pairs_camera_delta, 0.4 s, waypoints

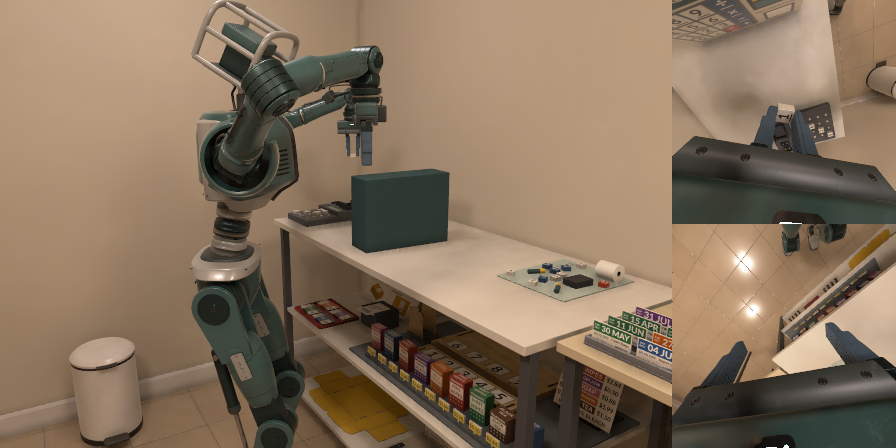R 68 -153 1272, 2 97 24, 2 -24 97, 110. L 64 -266 2103, 3 97 25, -100 1 7, 22. Base. Camera 562, -2 -97 -24

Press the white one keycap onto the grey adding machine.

R: position x=+0 y=+0 z=+0 | L: position x=-25 y=+14 z=+32 rotation rx=+0.9 ry=-4.6 rz=-0.6 grip=-9 | base forward=+0 left=+0 turn_left=+0.0
